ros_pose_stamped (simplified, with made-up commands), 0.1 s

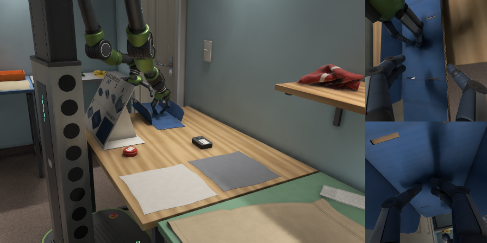R 493 186 22, 4 37 -93, -92 37 11, 16, tips 0 -17 145, 12 16 146, -12 17 146. L 452 290 87, 13 -57 -81, -86 35 -38, 83, tips 0 51 146, 12 -49 147, -12 -50 147. Base. Camera -481 -1243 537, 60 74 -32, 78 -62 3
right_pose: {position: {x: 0.4930, y: 0.1856, z: 0.0223}, orientation: {x: -0.542, y: 0.819, z: 0.146, w: 0.119}}
right_gripper: {position: 0.0159}
right_thumb: {thumb_x: 0.0000, thumb_y: -0.0169, thumb_z: 0.1453}
right_index: {index_x: 0.0115, index_y: 0.0156, index_z: 0.1464}
right_middle: {middle_x: -0.0115, middle_y: 0.0167, middle_z: 0.1464}
left_pose: {position: {x: 0.4521, y: 0.2899, z: 0.0875}, orientation: {x: 0.490, y: -0.815, z: 0.294, w: 0.097}}
left_gripper: {position: 0.0829}
left_thumb: {thumb_x: 0.0000, thumb_y: 0.0505, thumb_z: 0.1456}
left_index: {index_x: 0.0115, index_y: -0.0492, index_z: 0.1469}
left_middle: {middle_x: -0.0115, middle_y: -0.0496, middle_z: 0.1469}
base: {forward: 0.0000, left: 0.0000, turn_left: 0.000}

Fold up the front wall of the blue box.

right_pose: {position: {x: 0.4897, y: 0.1814, z: 0.0114}, orientation: {x: -0.540, y: 0.821, z: 0.147, w: 0.111}}
right_thumb: {thumb_x: 0.0000, thumb_y: -0.0158, thumb_z: 0.1455}
right_index: {index_x: 0.0115, index_y: 0.0186, index_z: 0.1474}
right_middle: {middle_x: -0.0115, middle_y: 0.0168, middle_z: 0.1463}
left_pose: {position: {x: 0.4619, y: 0.2879, z: 0.0866}, orientation: {x: 0.495, y: -0.815, z: 0.287, w: 0.092}}
left_gripper: {position: 0.0795}
left_thumb: {thumb_x: 0.0000, thumb_y: 0.0471, thumb_z: 0.1456}
left_index: {index_x: 0.0115, index_y: -0.0490, index_z: 0.1469}
left_middle: {middle_x: -0.0115, middle_y: -0.0500, middle_z: 0.1469}
base: {forward: 0.0000, left: 0.0001, turn_left: 0.000}
